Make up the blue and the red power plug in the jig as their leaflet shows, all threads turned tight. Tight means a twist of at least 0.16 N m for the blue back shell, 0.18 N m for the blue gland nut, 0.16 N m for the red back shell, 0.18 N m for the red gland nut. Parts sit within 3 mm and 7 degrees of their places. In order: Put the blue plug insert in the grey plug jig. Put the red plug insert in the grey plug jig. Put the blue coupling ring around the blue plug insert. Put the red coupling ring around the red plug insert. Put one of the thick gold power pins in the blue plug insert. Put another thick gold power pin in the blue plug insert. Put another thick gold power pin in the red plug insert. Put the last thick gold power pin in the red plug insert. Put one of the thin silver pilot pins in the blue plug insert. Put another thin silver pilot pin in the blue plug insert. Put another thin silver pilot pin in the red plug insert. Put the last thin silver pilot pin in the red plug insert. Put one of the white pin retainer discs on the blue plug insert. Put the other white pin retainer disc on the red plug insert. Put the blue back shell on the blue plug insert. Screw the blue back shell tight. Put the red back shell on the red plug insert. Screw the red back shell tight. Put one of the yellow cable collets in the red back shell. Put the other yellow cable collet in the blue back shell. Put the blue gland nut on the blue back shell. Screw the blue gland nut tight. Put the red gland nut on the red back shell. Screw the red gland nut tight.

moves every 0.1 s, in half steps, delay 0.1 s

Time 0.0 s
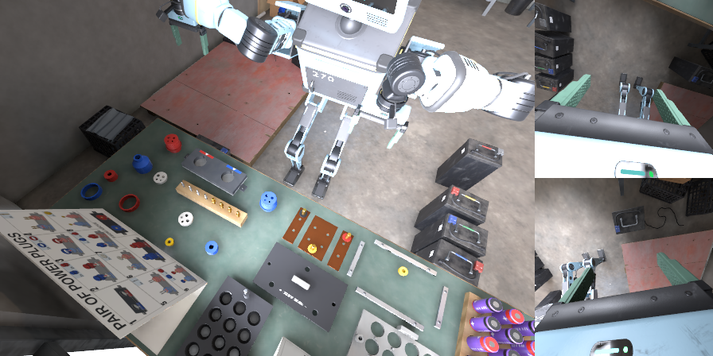C558 R436638476500600500411500546110e497605434 L583643374500600499411501546110e658603375

hold
R500494500 L500494500e497510494
R500480500e492500499 L500480500e488528482
R500464502e486496500 L500464502e483528479
R500452502e488484502 L500452500498500500500e478518483
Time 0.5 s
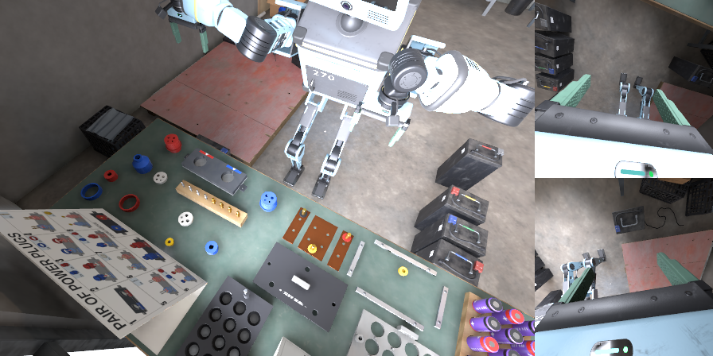C558 R436634476500600500411500546110e496604434 L583638374500600499411501546110e656607372

R500446500498500502500e491474505 L500446500e478506487
R500452500e495470505 L500452502e483496494
R500462500e497472506 L500462502e486490496
R500466500e497476504 L500466500500500500500e490488499
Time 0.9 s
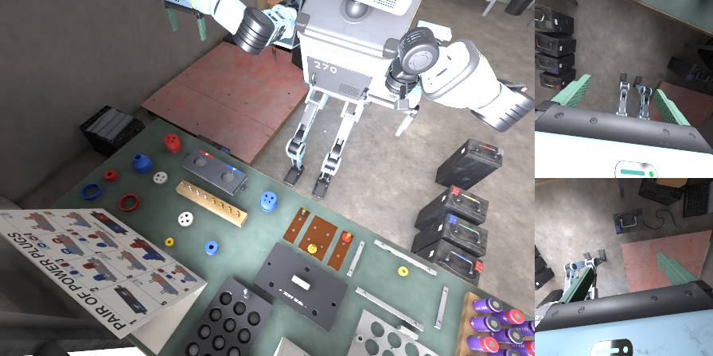C558 R436623476499600499411500546110e495598436 L583628374500600498411501546110e652607370

R500464500e497474506 L500464498e495474503
R500470500500500498500e497480504 L498470498e499472506
R500486498502500498500e498494502 L498488500502500498500e503480505
R498498498e498504500 L498500500
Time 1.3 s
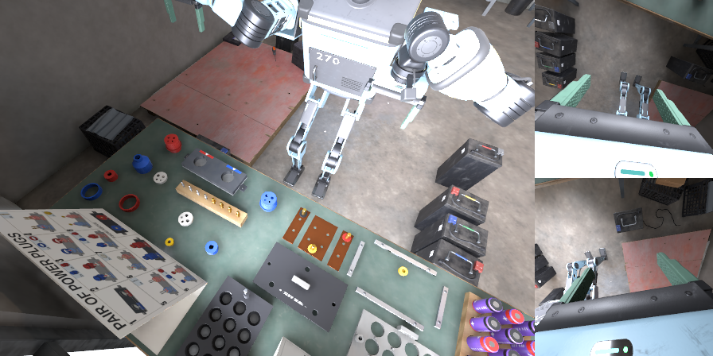C558 R436617476500600499411500546110e494594436 L583622374500600499411501546110e651601371

hold
hold
hold
hold
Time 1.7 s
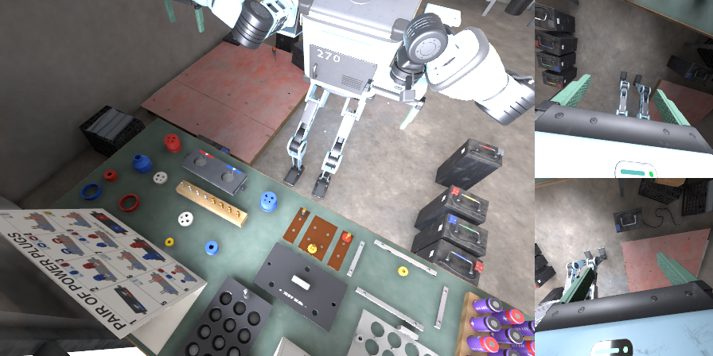C558 R436617476500600500411500546110e494595436 L583622374501600499411501546110e651601371

hold
R500500502
R497498504500502502500
R495496505502506502500
R495494507502508502500
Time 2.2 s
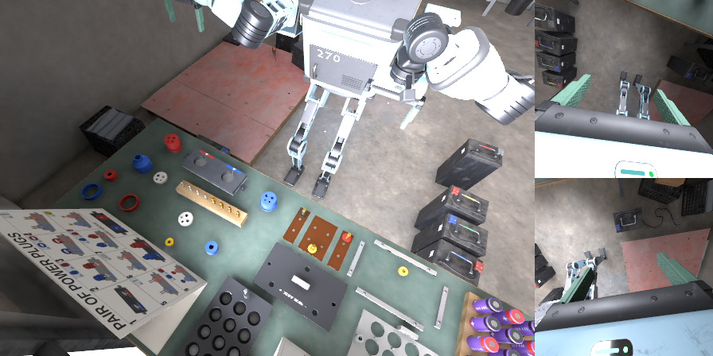C558 R436617476499600500412499547110e493595436 L583622374501600499411501546110e651601371

R493494509501508504500
R492492511501510506500e490510503
R490490513503510506500e485512504
R488490514503512508500e485512504
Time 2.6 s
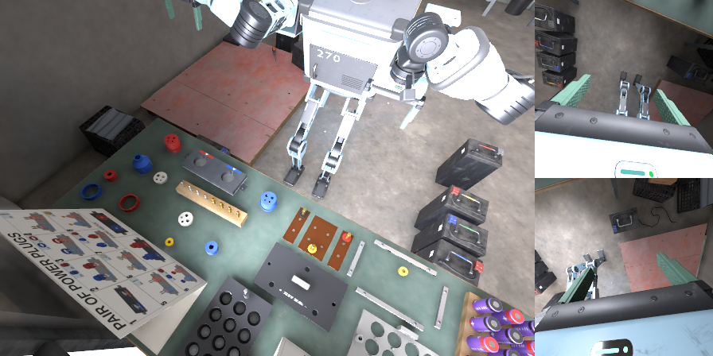C558 R434616478496600501415496553110e491596437 L583622374501600499411501546110e651601371

R488488516503514508500e487508504
R489486519503516510500e487508504
R487482520502518512500e485508506
R485482520502520512500e481512507
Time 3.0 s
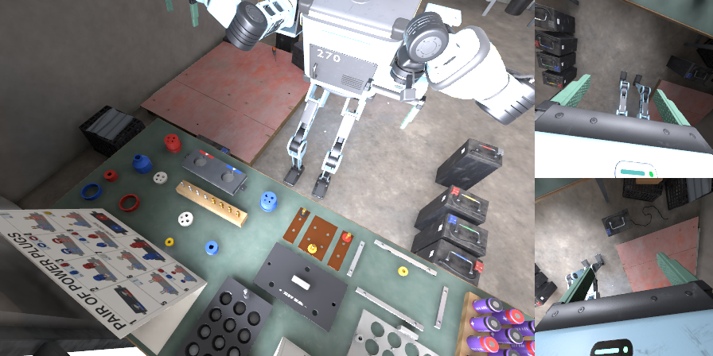C558 R432613482489599504422488562110e488599438 L583622374501600499411501546110e651601371

R485478524504522513500e479512509
R485480524506522513500e479514509
R485474524504522517500e479516509
R486472526504524519500e476518511
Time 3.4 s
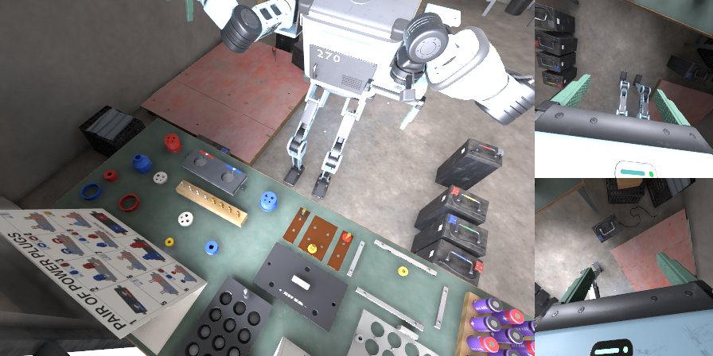C558 R428608487480597510435479573110e484601440 L583622374501600499411501546110e651601371

R486470528505524519500e478516511
R486468526507524519500e476518513
R486466526507526521500e474522515
R487464524507526523500e474526515
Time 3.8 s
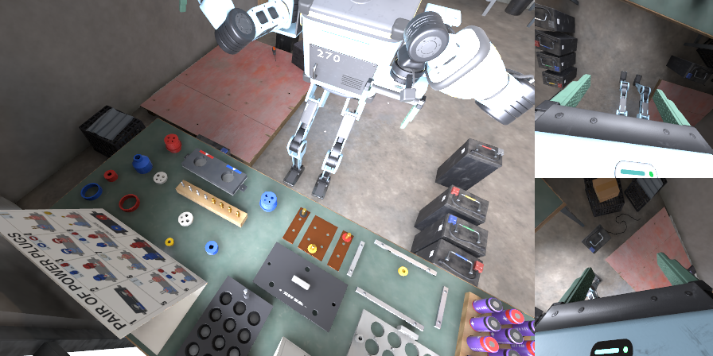C558 R425602493469593519453468582110e478606443 L583622374501600499411501546110e651602371

R489458523507526525500e473518519
R491458521506526527500e473524519
R491456521508526529500e473524521
R494454517508526529500e473526521
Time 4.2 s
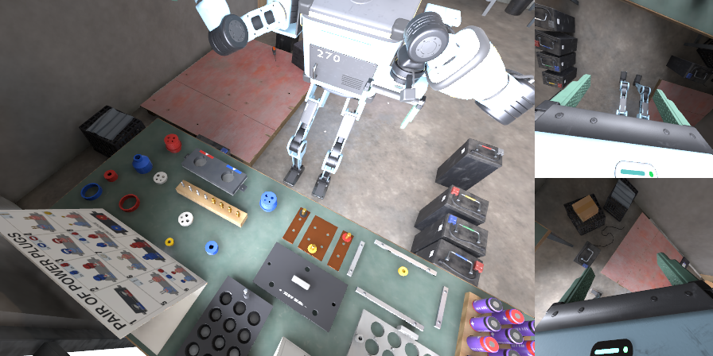C558 R423592498456584531478457587110e473611447 L583622374501600499411501546110e651601371

R494452511510526532500e472524524
R497450508510524534500e472528524
R497448504512522534500e472526528
R498450498512520534500e472528530
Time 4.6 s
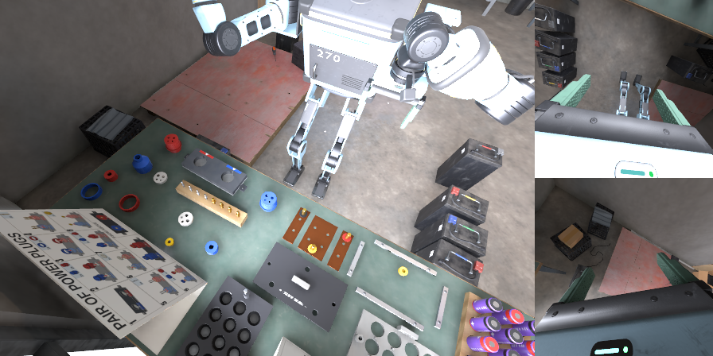C558 R422582500445570546506449586110e467616452 L583622374501600499411501546110e651601371

R499450490511518536500e474528531
R502454482513516538500e473532533
R503454476515514538500e473530537
R504458470515512538500e475530537
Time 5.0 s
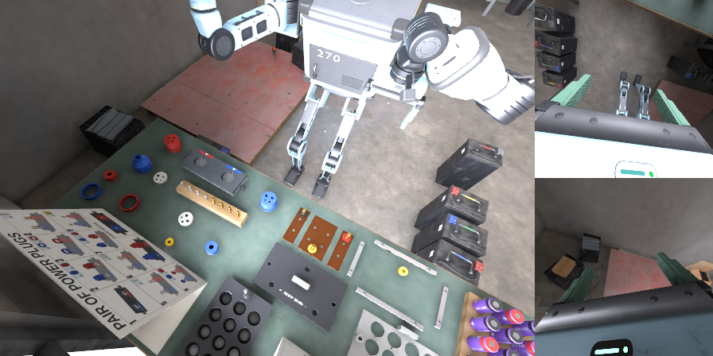C558 R422571497436548560532446578110e461622460 L583622374501600499411501546110e651601371

R503462462517510539500e476528539
R502468454517506539500e476530543
R503476448519502539500e476528545
R504484442519500539500e477528547
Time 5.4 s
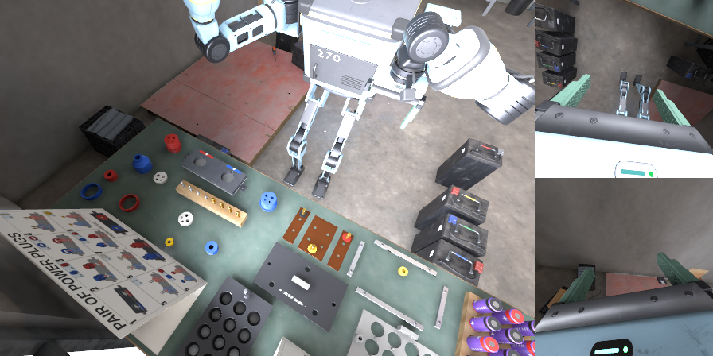C558 R423563489430520568553450569110e456629469 L583622374501600499411501546110e651601371

R504490440519500537500e477524551
R506498444519500537500e479522554
R507506448521502539500e478518560
R510508455520502543500e477510563
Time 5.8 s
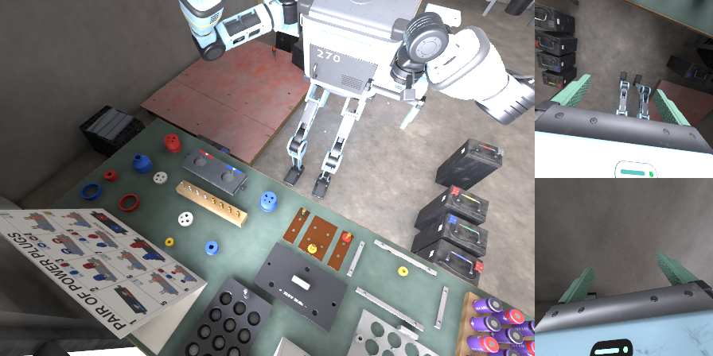C558 R425562475430485570569459560110e451633480 L583622374501600499411501546110e651601371

R515510462518502543500e477504565
R522510471520504545500e479496564
R529508478522506545500e481490566
R535508481525506542500e486488561
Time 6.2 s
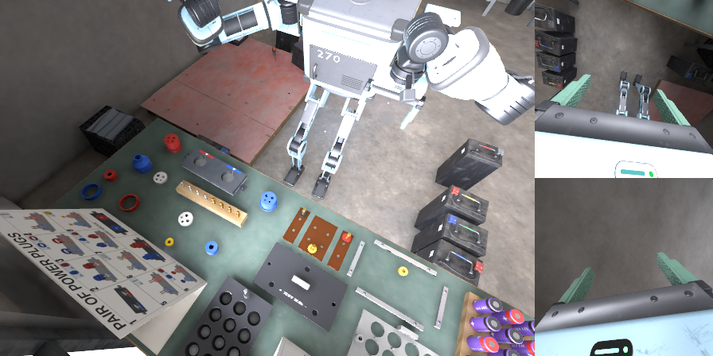C558 R429564468441456567580474553110e446633494 L583622374501600499411501546110e651601371

R541508483527508538500e489484553
R547510480530512530500e489478549
R552512477534518519500e491476537
R556514475535526509500e493476525
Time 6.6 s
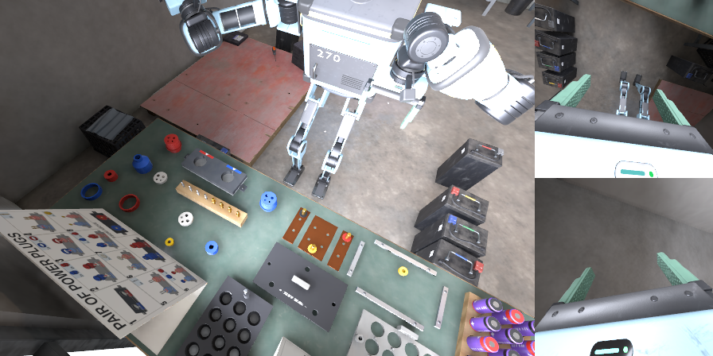C558 R438566464460429558589485543110e444628505 L583622374501600499411501546110e651601371

R558516472536534501500e496482514
R556514471535538495500e497482506
R554514473532538490500e498482498
R550514475528538488500e499488492
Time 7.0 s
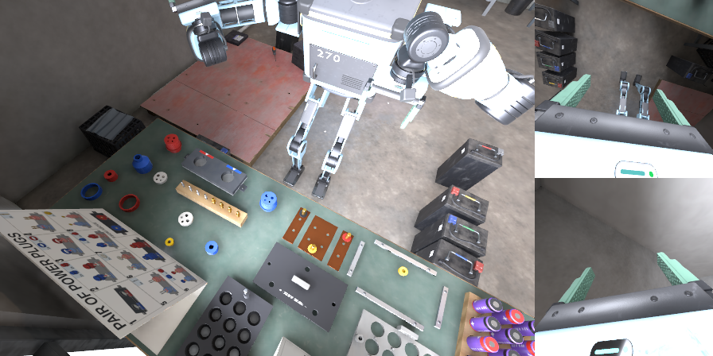C558 R450570458472415545596476514110e443625506 L583622374501600499411501546110e651601371

R548512476526540489500e499488490
R547514478525542491500e497484495
R547514482525544491500e499484492
R544514486525544491500e499480496
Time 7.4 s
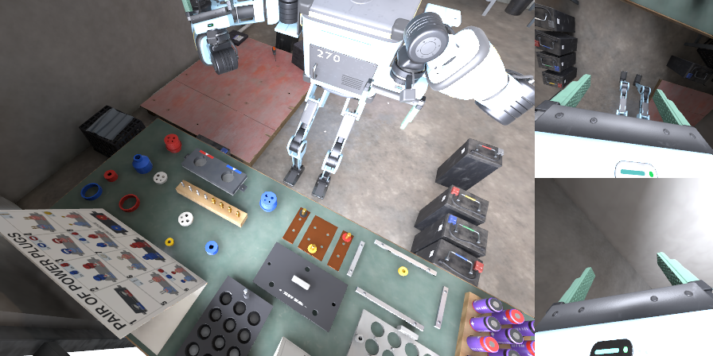C558 R462573452478409534591468474110e443622505 L583622374501600499411501546110e651601371

R544514488523544493500e499482494
R544516490523546495500e499482496
R542518490523546497500e501484494
R539516493521548497500e501484494
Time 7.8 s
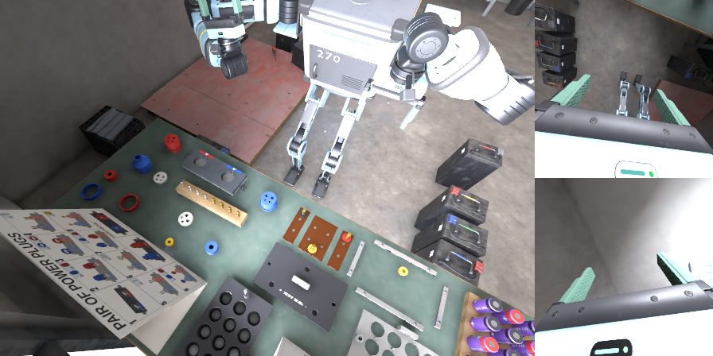C558 R471576450483405525578471444110e443618503 L583622374501600499411501546110e651601371

R539518495520548499500e501484494
R539518497520550501500e501482496
R534518499518550500500e501482496
R530518500518550500500e500480498
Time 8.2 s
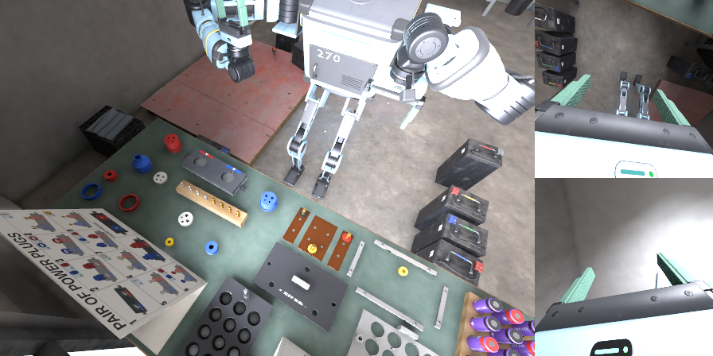C558 R479580449489402515551481416110e443614502 L583622374501600499411501546110e651601371

R528516500520552501500e500482502
R521514493522554499500e500478498
R503508476531552492500e500474500
R476498456537538483500e502476500
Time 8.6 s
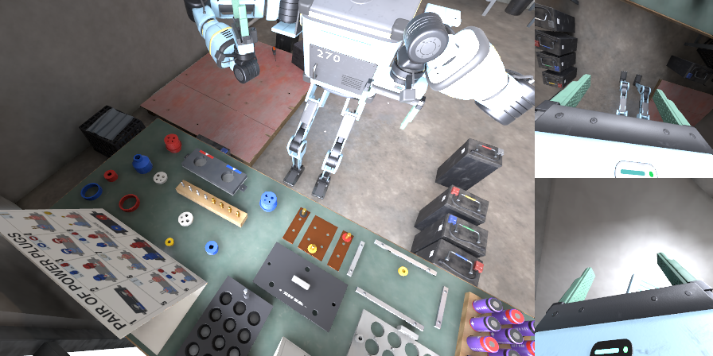C558 R484584447490401499510500401110e443609502 L583622374501600499411501546110e651601371

R453494445532514474500e503478496
R443494446523494467500e500488498
R438494449518484460500e500492500
R436500453512480457500e500496498
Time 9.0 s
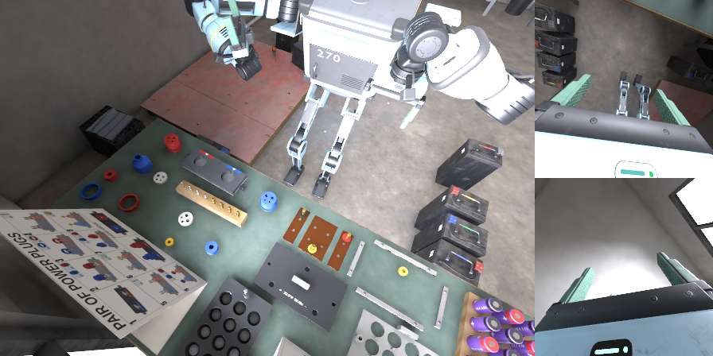C558 R474582437471406482508516402110e443606502 L583622374501600499411501546110e651601371

R437504457506476454500e500498498
R437508461503476452500e500496498
R438512465499478451500e500498498
R444518470497478451500e500496500
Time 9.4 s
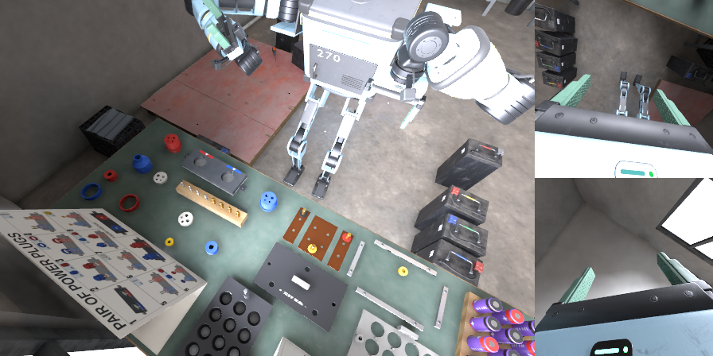C558 R461583428446421471530514406110e443605501 L583623374501600499411501546110e651601371

R447520473493480449500e501494496
R451526475491482448500e501498494
R455528478489482448500e500500500
R460530482489484450500e502494500
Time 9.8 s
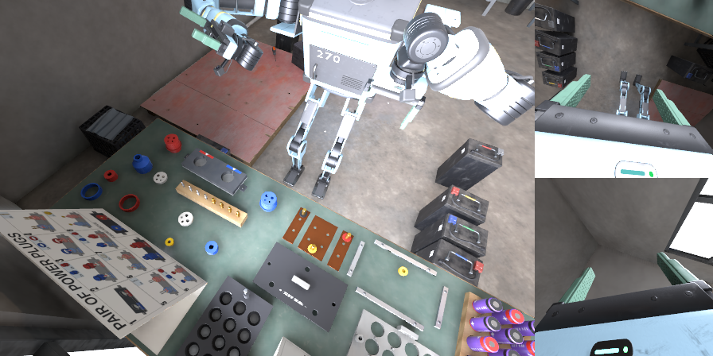C558 R450588422425443465545496411110e444605501 L583622374501600499411501546110e651602371

R466534485487488450500e500496498
R472538486485490447500e501496496
R477540489485490447500e503498496
R485538492485492449500e500494502
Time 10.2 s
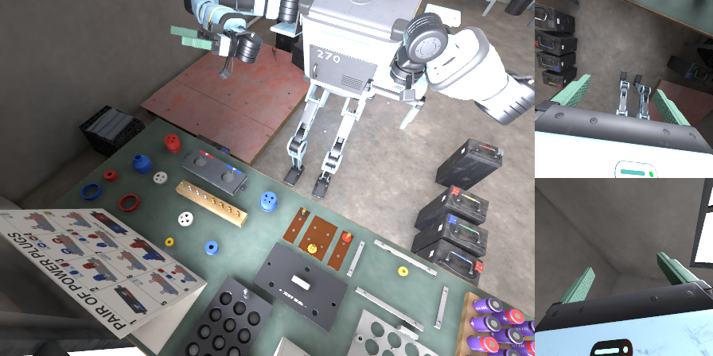C558 R443595419412471462546468417110e444603500 L583622374501600499411501546110e651601371

R489542494484496451500e500496498
R495538495484498451500e500496498
R501540496484498451500e500496500
R504540499484500453500e500498500
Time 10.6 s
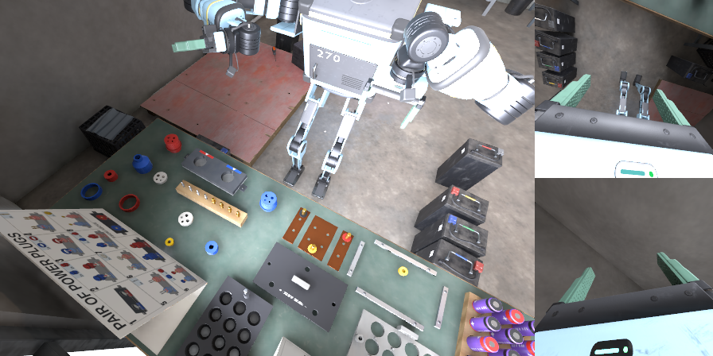C558 R441604417408500461533444424110e444603500 L583622374501600499411501546110e651601371

R508536501484502453500e500496502
R514536502486504454500e500498498
R518534504486506456500e500496498
R522534505488506456500e500498500
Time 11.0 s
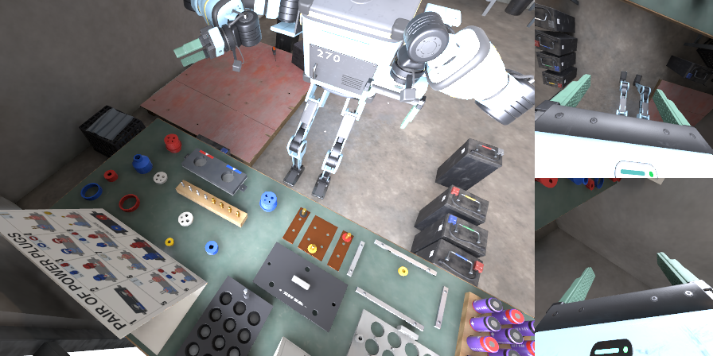C558 R443613417412527461508428431110e444602500 L583622374501600499411501546110e651601371

R525528506488508458500e500496498
R527530508490510458500e498494500
R529528508490510458500e500496500
R529524510491510460500e497498504
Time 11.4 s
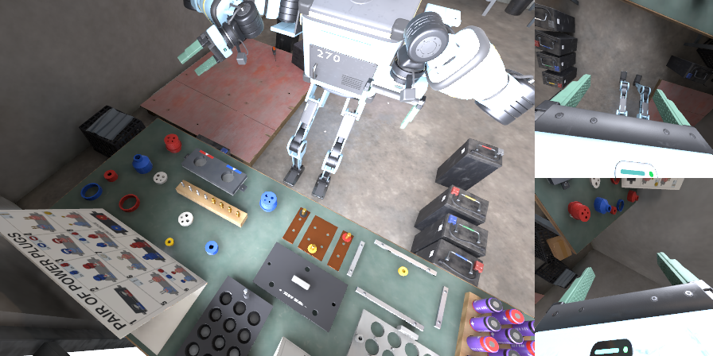C558 R448619419422550463480424439110e444601500 L583622374501600499411501546110e651601371

R530524514493510463500e499500504
R530520516495512465500e497500504
R530518516497514465500e497500504
R528520518497514465500e499500504
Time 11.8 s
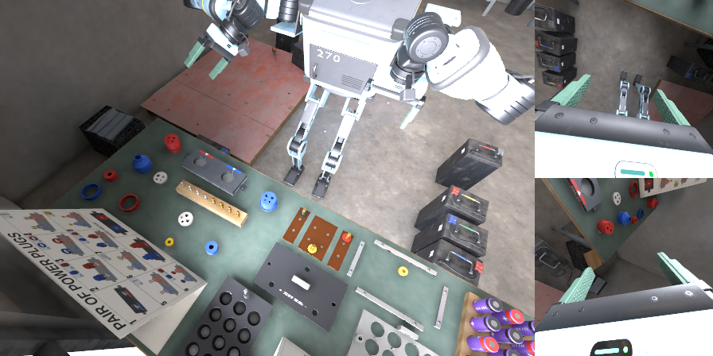C558 R455624422435568466455430445110e444602501 L583622374501600499411501546110e651601371

R525518522498516467500e497500510
R523518525500516470500e499498510
R521516525502516472500e496498514
R519518527502518472500e498500516
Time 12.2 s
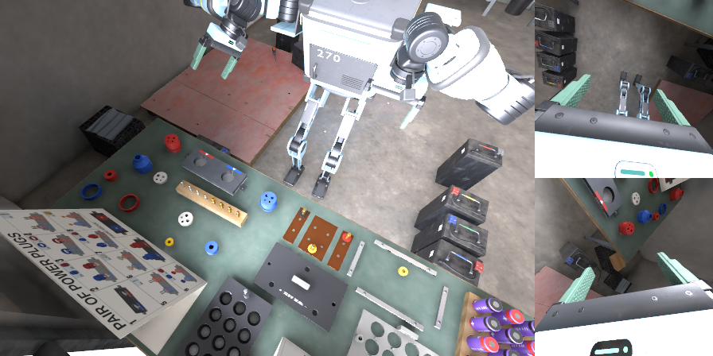C558 R461628427450582472433443453110e444601503 L583622374501600499411501546110e651601371

R516518528504518472500e500500518 Le500498500
R514516530504518474500e499500520
R510516532505520476500e499500522
R508514531505520476500e498500526
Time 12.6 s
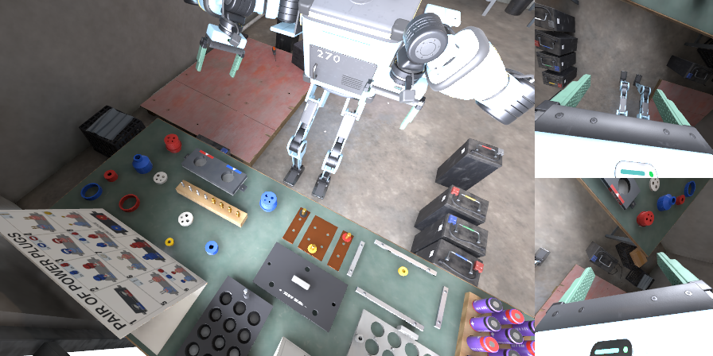C558 R464631433463591480417458462110e443601508 L583622374501600499411501546110e652600372

R506518533505520476500e498508528
R504518533507520479500e498508528
R502516533507520481500e500502528
R502514533507518481500
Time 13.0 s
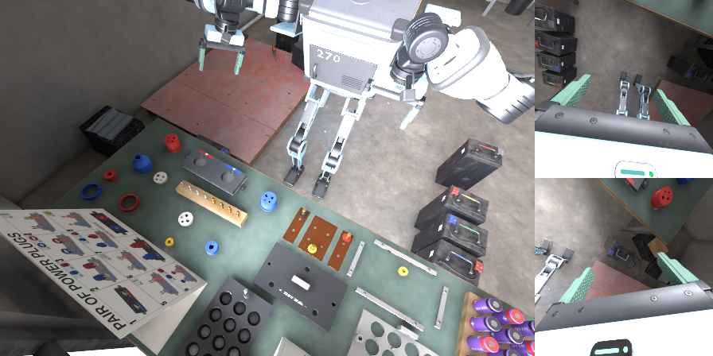C558 R465635440477597489407475474110e443602514 L583622374501600499411501546110e652601371

R502516531507518481500
R500516528506518483500
R500512526504514486500
R501510524504512488500e503500525 Le500498500
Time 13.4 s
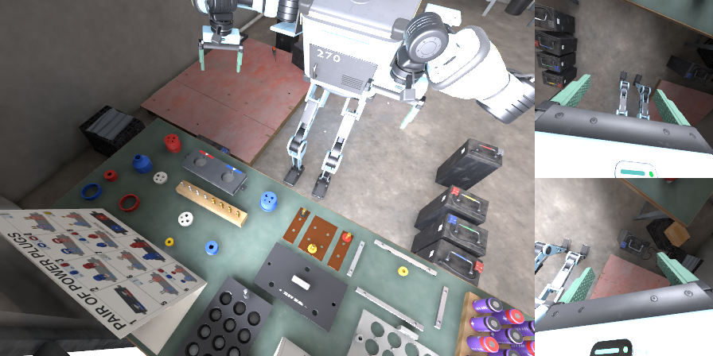C558 R465639448490599496401490488110e443605520 L583622374501600499411501546110e652601372

R501508520504512488500 Le498508498
R502508516503512490500e502504514
R502508512503508492500e502500512
R501502510503506494500e502494512
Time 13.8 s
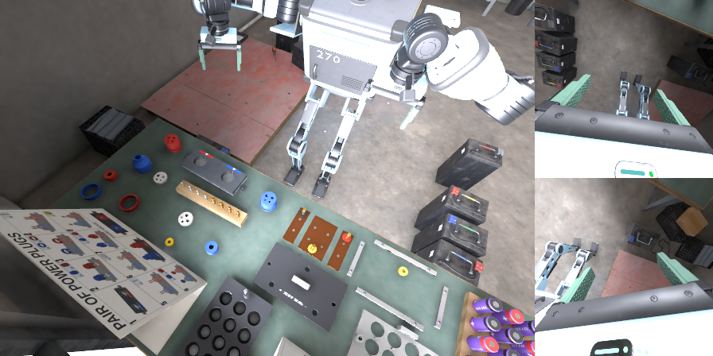C558 R466640451496600498400496495110e444605523 L583622374501600499411501546110e651601371

R501506510503506494500
hold
R500502502500502498500
hold
